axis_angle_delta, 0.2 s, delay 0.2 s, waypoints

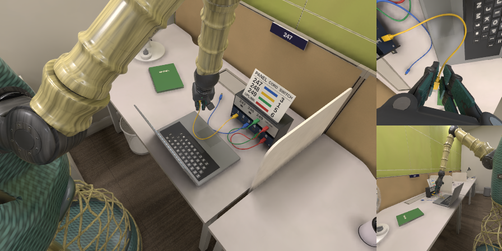R 548 -479 136, 32 12 -94, -33 94 1, 13. Base. Camera -178 -601 895, 61 15 -78, 25 -97 1

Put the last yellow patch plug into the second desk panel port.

position: -3.3 -8.5 0.5; rotation: -0.01 -0.19 -0.98 34.5; gripper: 0.6
base: 0.0 0.0 0.0
